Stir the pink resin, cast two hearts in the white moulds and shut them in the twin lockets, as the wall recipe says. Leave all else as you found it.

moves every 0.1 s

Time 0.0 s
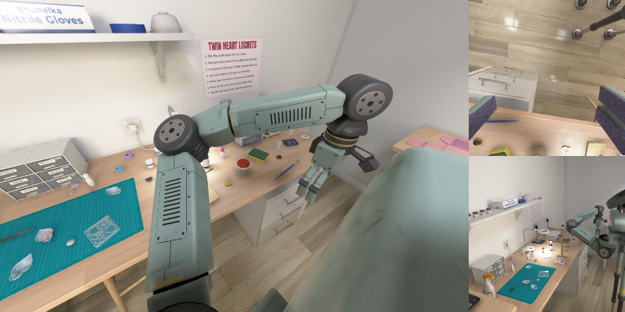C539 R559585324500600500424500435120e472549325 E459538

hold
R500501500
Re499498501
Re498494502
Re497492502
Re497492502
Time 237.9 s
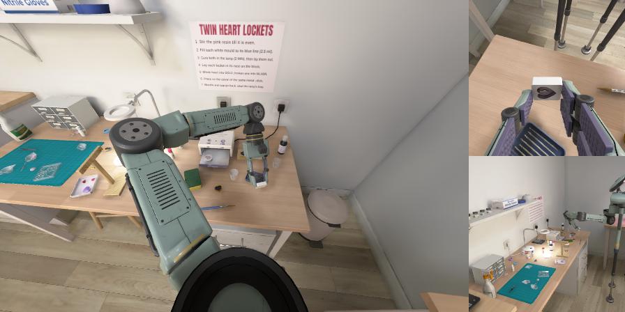C545 R526621337515577438403500477037e447558317 E504545

R526511474476495495500e511530515
R514518486484497496500
R506517494478498494500
R501512499466499490500
R500504500459500488500
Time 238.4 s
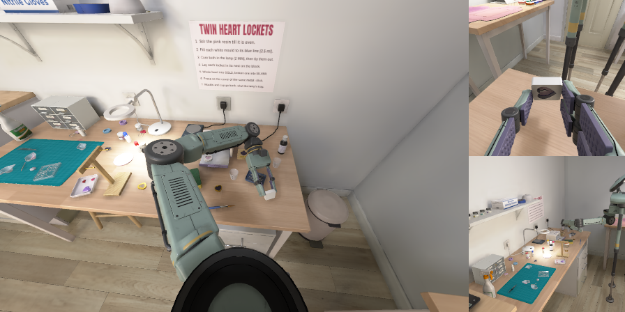C545 R532627332525536410404500473037e453578324 E504545

R500497499460501488500e522555508
R500496499475501493500
hold
hold
R500499500
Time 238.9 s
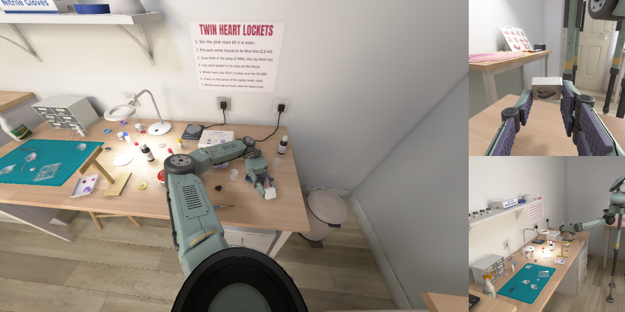C545 R532627331526505404404500474037e460594326 E504545

R500499500500500500500
hold
hold
Re500495501
Re504484505
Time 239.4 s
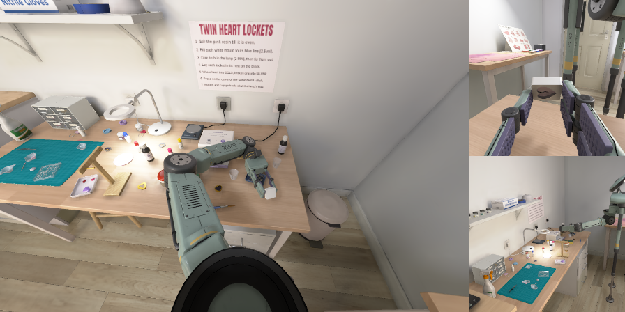C545 R532626331526505404404500474037e460593326 E504545

Re508471508
Re511467509
Re515466510
hold
hold
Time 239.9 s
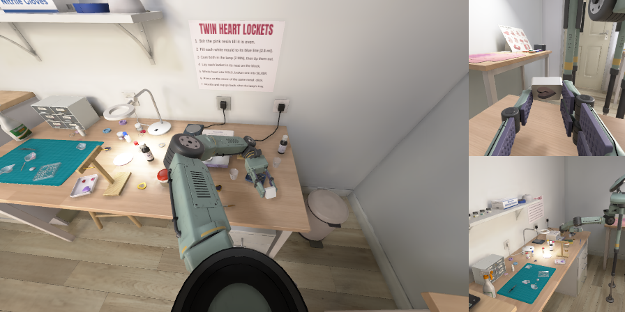C545 R532626331526505404404500474037e465578330 E504545

Re526465509
Re533456510
hold
hold
hold
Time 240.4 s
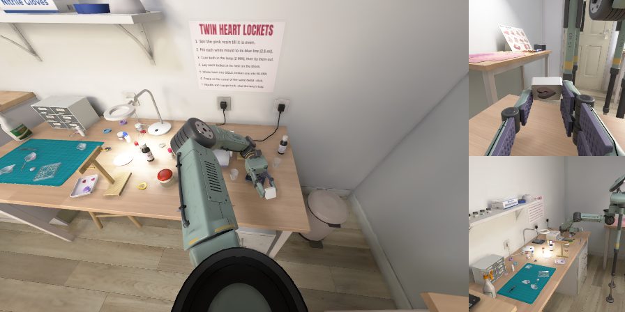C545 R532626331526505404404500474037e473568333 E504545

hold
R500505500507500502500
R500510501516500504500e487488493
R499505501527500508500e473476485
R499496500535500510500e464466477
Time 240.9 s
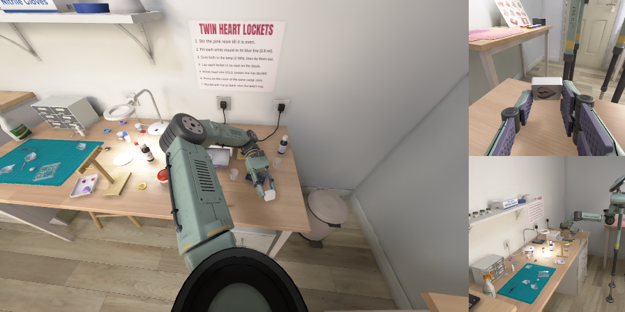C545 R532628331524534409403500474037e468563330 E504545

R500491499540500511500e461461471
R501492499539500511500e465467470
R501493499536499510500e471473472
R500495498528499508500e480480478
R500497499516500504500e490489488
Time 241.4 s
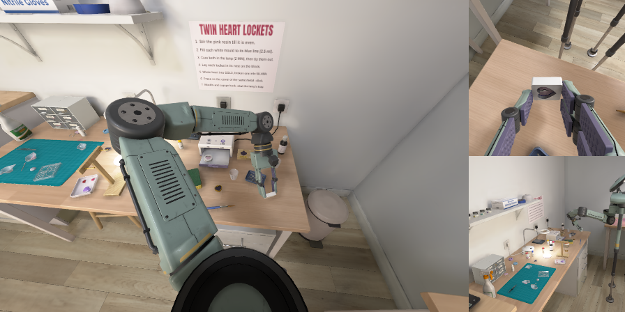C545 R532625331515584447404500473037e452547316 E504545

hold
R500500500500500500500
R500500500497500499500
R500503501483500496500
R499507503468500491500
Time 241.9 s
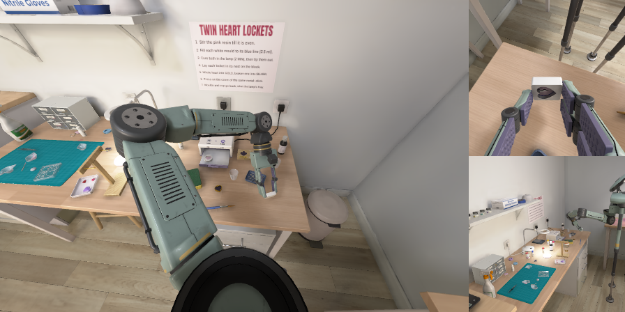C545 R532625331517576437404500473037e451550318 E504545

R499510503458500488500
R499508502455500487500
R500499499455501487500e521567517
R500491498458501488500
R500483499470501492500e514529506
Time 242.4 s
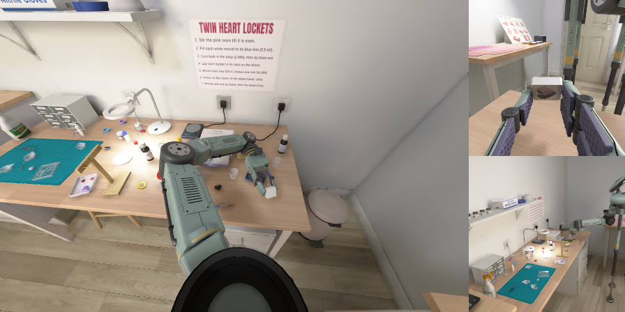C545 R532624331527507404404500473037e459583327 E504545

R500479499482500495500e513491507
R501485499e511476507
R500494500498500499500
hold
hold
